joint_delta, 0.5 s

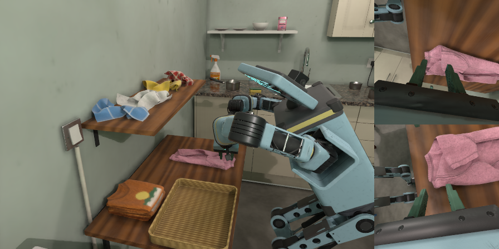R joints 112 54 -73 129 98 -72 -17, 411 -121 878, 0 50 -87, 100 0 0, 40. L joints 157 34 -124 123 117 -36 161, 424 45 879, 0 -50 -87, 100 1 0, 40. Torso joints 305. Base. Camera 321 1162 1491, 24 -90 -37, -97 -26 -1

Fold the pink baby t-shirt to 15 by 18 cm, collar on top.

R507483489504474486524506 L506476492495489499519510
